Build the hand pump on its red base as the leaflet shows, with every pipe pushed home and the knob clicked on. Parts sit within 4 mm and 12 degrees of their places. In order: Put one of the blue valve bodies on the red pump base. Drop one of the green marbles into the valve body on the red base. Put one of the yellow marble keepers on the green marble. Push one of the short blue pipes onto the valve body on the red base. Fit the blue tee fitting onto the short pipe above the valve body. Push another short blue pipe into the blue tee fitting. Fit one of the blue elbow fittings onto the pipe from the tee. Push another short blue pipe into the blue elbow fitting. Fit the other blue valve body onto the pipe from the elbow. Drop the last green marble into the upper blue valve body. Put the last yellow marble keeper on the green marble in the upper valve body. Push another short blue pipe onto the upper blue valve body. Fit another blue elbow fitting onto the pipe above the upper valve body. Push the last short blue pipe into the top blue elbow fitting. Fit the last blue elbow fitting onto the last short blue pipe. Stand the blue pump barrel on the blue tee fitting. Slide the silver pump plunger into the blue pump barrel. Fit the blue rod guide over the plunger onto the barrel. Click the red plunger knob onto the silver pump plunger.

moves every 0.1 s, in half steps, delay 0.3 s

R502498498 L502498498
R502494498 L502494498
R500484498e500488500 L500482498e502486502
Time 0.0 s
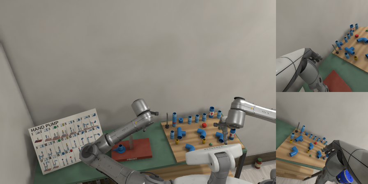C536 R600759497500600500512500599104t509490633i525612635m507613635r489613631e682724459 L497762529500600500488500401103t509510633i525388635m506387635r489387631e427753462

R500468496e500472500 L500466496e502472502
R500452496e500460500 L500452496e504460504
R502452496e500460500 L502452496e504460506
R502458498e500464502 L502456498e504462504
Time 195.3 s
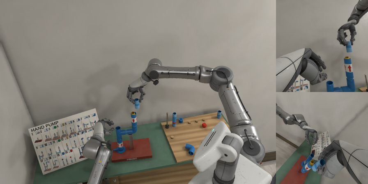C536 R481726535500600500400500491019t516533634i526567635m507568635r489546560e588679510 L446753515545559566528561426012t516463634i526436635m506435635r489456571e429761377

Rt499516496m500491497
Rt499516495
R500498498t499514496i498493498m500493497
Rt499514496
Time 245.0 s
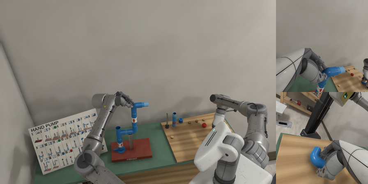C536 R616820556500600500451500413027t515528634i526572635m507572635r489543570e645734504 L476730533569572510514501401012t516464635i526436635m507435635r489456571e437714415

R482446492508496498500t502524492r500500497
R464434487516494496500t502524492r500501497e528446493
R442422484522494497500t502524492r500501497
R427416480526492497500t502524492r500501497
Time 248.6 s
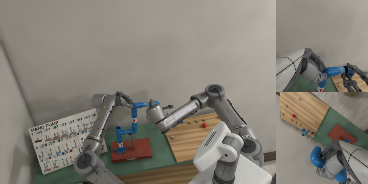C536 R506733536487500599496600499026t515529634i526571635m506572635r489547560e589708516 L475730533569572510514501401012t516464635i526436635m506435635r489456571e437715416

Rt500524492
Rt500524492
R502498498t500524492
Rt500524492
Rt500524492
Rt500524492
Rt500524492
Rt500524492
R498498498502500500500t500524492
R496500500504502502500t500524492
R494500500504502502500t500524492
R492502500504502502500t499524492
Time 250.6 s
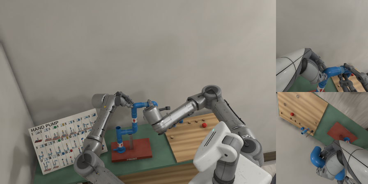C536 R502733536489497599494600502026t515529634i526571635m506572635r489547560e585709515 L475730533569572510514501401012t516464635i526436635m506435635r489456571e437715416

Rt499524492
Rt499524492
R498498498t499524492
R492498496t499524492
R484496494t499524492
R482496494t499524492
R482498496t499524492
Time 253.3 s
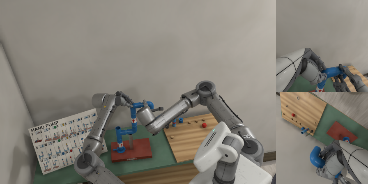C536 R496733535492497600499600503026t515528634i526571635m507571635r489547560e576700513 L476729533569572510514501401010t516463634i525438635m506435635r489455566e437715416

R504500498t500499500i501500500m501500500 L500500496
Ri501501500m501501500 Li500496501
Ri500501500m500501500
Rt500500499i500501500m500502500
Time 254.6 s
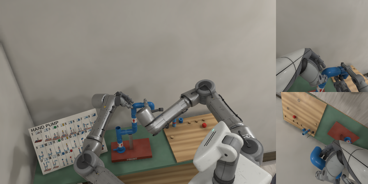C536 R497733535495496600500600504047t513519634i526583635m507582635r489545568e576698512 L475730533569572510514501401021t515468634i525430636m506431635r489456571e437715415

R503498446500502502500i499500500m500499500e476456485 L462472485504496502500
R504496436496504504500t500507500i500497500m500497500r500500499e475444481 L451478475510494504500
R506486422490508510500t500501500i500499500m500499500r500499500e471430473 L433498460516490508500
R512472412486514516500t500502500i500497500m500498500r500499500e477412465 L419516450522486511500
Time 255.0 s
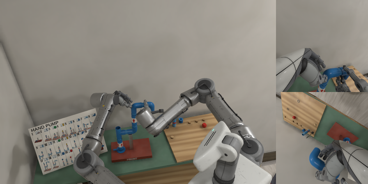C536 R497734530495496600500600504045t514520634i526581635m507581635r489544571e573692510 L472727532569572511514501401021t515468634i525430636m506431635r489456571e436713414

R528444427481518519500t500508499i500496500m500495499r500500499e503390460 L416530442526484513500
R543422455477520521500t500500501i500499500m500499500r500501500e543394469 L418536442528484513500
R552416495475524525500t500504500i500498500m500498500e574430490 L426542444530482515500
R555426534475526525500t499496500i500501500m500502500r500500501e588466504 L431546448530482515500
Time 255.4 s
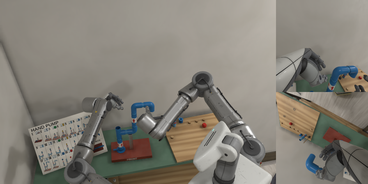C536 R499731516500501600493600499041t514522634i525580635m507579635r489543571e569680506 L459727526563574523521512403021t515468634i525430636m506431635r489456571e428716404

R552440559477524525500t500498500m500501500e590488510 L431552450530482513500
R548452567479524525500 L429558452530484513500
R544464569481526523500 L433562456528486513500
R542474569481526523500 L441562464522486511500
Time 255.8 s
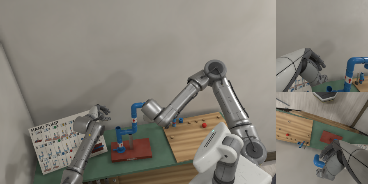C536 R511715515516520597474595484036t514525634i525577635m507577635r489544571e587663503 L440736514549573549531538413021t515468634i525430636m506431635r489456571e418732379

R540484569483526524500 L462554483516490506500
R538492571483526524500 L486542502510494502500
R536500571483526524500 L498524508
R536506569483526524500
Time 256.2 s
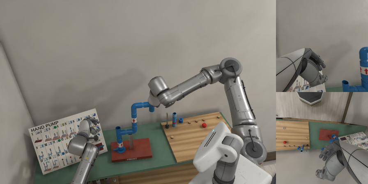C536 R520709529528538588454586478038t514523634i525578635m507578635r489543571e602665505 L425748506537567565536555424021t515468634i525430636m506431635r489456571e420749367

R534512563485526524500
R532518561485526524500
R530522559485526522500
R528528557485528522500
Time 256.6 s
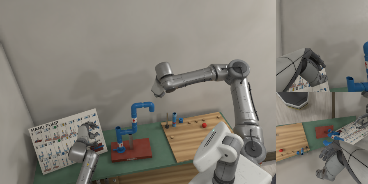C536 R527711544536554576436574478038t514523634i525578635m507578635r489543571e610670507 L424753508535565568536557426021t515468634i525430636m506431635r489456571e421752368

R527534555487528524500
R525538553487528524500
R525540551487528522500
R523544547487528522500
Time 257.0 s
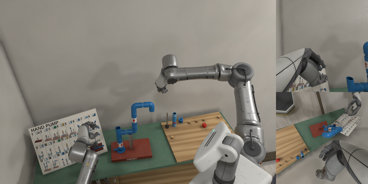C536 R533717556540568561421560485038t514523634i525578635m507578635r489543571e615675508 L424753507535565568537557426021t515468634i525430636m506431635r489456571e421752368

R521548543487528524500
R521552541487528524500
R521554539489528524500
R519558537489528522500
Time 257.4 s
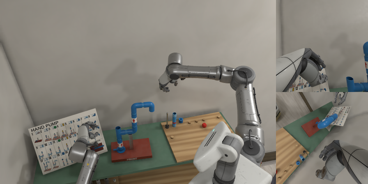C536 R538727567540580545411545498038t514523634i525578635m507578635r489543571e619682510 L424753507535565568536557426021t515468634i525430636m506431635r489456571e421752368

R519560535489530522500e508530506
R517564532489530524500e508530506
R515568528489530524500 L502498496
R515574524489528524500
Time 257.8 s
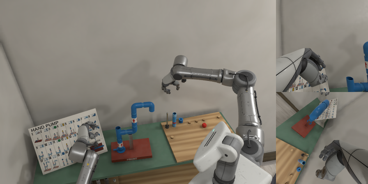C536 R541738574535589531406533512038t514523634i525578635m507578635r489543571e622687511 L424753508535565568536557426021t515468634i525430636m506431635r489456571e421752368

R515578522491528522500
R513582520491530522500
R512588516491530524500
R510594514491530524500e504546504
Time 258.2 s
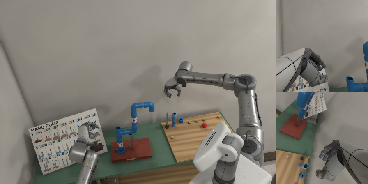C536 R544755581523596514407517532038t514523634i525578635m507578635r489543571e625696512 L424752507535565568536557426021t515468634i525430636m506431635r489456571e422752368

R508598508493528522500
R506594504495524520500
R504574500498516514500
R502550498498508508500
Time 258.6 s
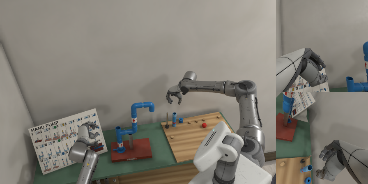C536 R546774585509600503415506552038t514523634i525578635m507578635r489543571e628705512 L425752507535565568536557426021t515468634i525430636m506431635r489456571e421752368

R500526496500504504500
R498510496
hold
hold
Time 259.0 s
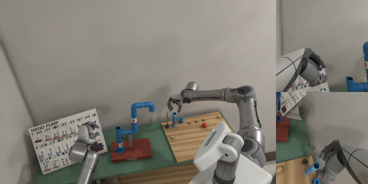C536 R546788585501600500420501560038t514523634i525578635m507578635r489543571e628711512 L425752507535565568536557426021t515468634i525430636m506431635r489456571e421752368

hold
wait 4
R498496496e486490504 Le500498504
Re478470505
Re472462507
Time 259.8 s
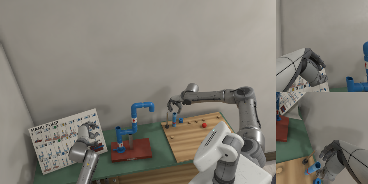C536 R546789585500600500420500561038t514523634i525578635m507578635r489543571e628712512 L424753507535565568536557426021t515468634i525430636m506431635r489456571e421752368

Re470458505
Re466458505
Re462458505
Re460464505
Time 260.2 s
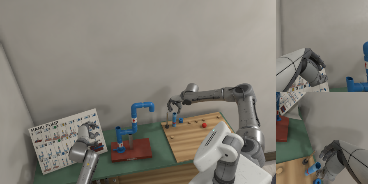C536 R546789585500600500420500561038t514523634i525578635m507578635r489543571e625704513 L424753507535565568536557426021t515468634i525430636m506431635r489456571e421752368

Re458464503
Re460470503
hold
hold
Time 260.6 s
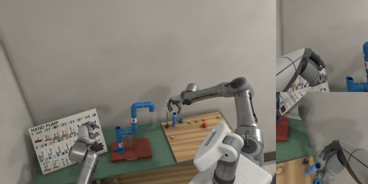C536 R546789585500600500420500561038t514523634i525578635m507578635r489543571e618695513 L424753507535565568536557426021t515468634i525430636m506431635r489456571e421752368

hold
hold
R500498496
R500504496
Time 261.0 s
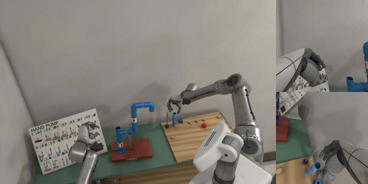C536 R546789585500600500420500561038t514523634i525578635m507578635r489543571e616692513 L424753507535565568536557426021t515468634i525430636m506431635r489456571e421752368

R500518494
R500530494
R500534494
R500526496
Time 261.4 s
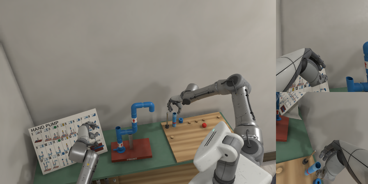C536 R546791585500600500420500561038t514523634i525578635m507578635r489543571e615693514 L424752507535565568536557426021t515468634i525430636m506431635r489456571e421752368

R500514496
R500504496
hold
hold
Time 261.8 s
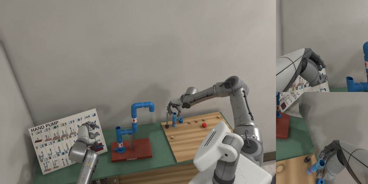C536 R546797585500600500420500561038t514523634i525578635m507578635r489543571e614697514 L424753507535565568536557426021t515468634i525430636m506431635r489456571e421752368

Rt500502500i500499500m500499500
R500498496t501505500i500496500m500496500
hold
Rt501505500i500495500m500496500
Rt501504500i500495500m500496500
Rm500496500
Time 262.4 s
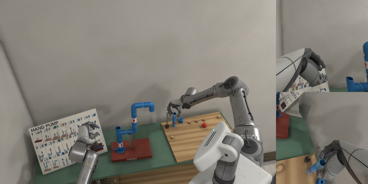C536 R546797585500600500420500561033t515526634i525576635m507576635r489543571e614697514 L424753507535565568536557426021t515468634i525430636m506431635r489456571e421752368

Rt501504500i500495500m500496500
Ri500495500m500496500
Rt500501500i500495500m500496500
Rt500499500i500501500m500495500
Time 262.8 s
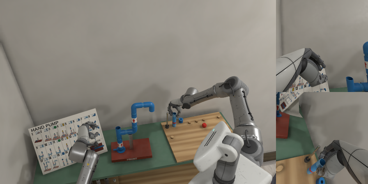C536 R546797585500600500420500561024t515530634i525571635m507571635r489543571e614697514 L424752507535565568536557426021t515468634i525430636m506431635r489456571e421752368

Rt501505499i500498499m500499499
Rt502515496i499494498m500497498r500500497
R500496494t502520494i499491497m500495497
R500486494t502517495r500500497e496498500
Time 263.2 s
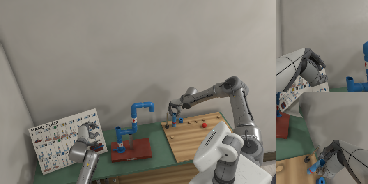C536 R546797585500600500420500561022t515529635i526568636m507567636r489543571e614697514 L424752507535565568536557426021t515468634i525430636m506431635r489456571e421752368

R500474496t501515495m500493497r500500497e502494498
R500466496t501515495i498490497r500500497e504492498
R500460496t501516495r500500497e506490498
R500450494498500500500t501516495r500500497e508482494
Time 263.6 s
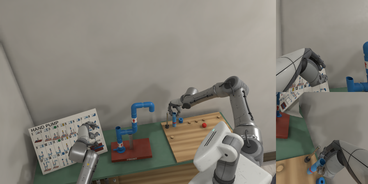C536 R546796585500600500420500561019t516533634i526568635m507568635r489543568e614695514 L424753507535565568536557426021t515468634i525430636m506431635r489456571e421752368

R498438492t501517495r500501497e512474490
R494418486t501518495i498489497m499492497r500501497e512462488
R493402480t502519494r500501497e516452484
R487392474t502521493i498487496m500491496r500501498e517448480
